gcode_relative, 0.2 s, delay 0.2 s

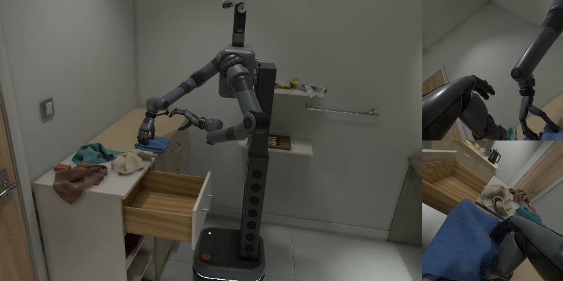R 524 20 976, -2 -6 -100, 28 96 -6, 58, tips 17 10 123, 27 84 125, 6 84 125, -16 84 121. L 347 95 1135, 85 -14 -50, -49 8 -87, 73, tips 17 -2 123, 28 -91 125, 6 -91 124, -17 -92 121. Base. Camera 37 1776 1735, 6 -92 -38, -99 -9 5

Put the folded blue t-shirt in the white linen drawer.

T1 M100 (middle) 0.0 -1.1 -0.5
T2 G91 G1 X1.8 Y-2.4 Z-10.4 A-0.2 B0.5 C0.5 S72.5
